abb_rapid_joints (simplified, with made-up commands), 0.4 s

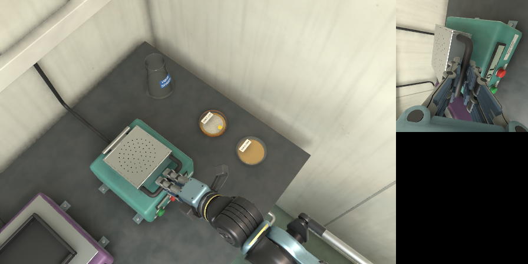R joints 4 -33 103 6 35 82, 722 -19 985, 82 0 -58, -58 -1 -82, 12. Camera 479 141 1884, 27 -32 -91, -77 -64 -1
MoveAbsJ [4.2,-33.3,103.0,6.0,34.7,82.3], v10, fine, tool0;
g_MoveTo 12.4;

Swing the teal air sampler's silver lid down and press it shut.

MoveAbsJ [4.2,-32.4,107.0,6.1,34.5,82.2], v60, fine, tool0;
g_MoveTo 7.2;
